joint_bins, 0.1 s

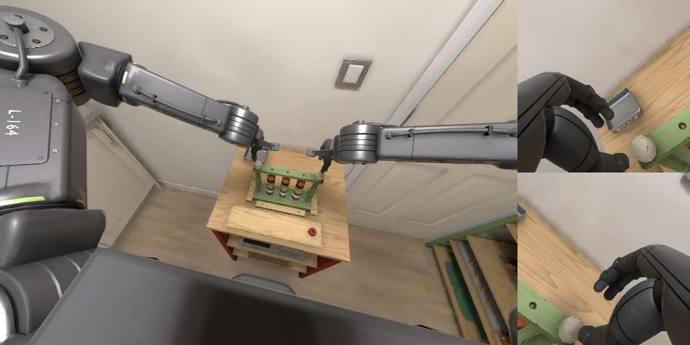R joints 108 39 -117 124 54 -68 95, 489 -108 1057, 0 0 -100, 100 0 0, 36, tips 13 15 104, 20 63 106, 5 64 105, -9 34 55, -18 33 50. L joints 115 35 -124 124 55 -63 100, 489 100 1059, 0 0 -100, -100 1 0, 36, tips 13 -15 104, 20 -63 106, 5 -64 106, -8 -34 55, -18 -33 50. Torso joints 807. Base. Head 12 54. Camera 126 15 1468, 57 12 -81, 21 -98 0

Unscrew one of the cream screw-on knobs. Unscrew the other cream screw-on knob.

127 129 127 129 126 128 129 114 128 128 128 128 128 128 128 128 128 128 128 128 128 128 128 127 127 128 128 127 128 130 113 128 128 128 128 128 128 128 128 128 128 128 128 128 128 128 128 128 128 128 128 128
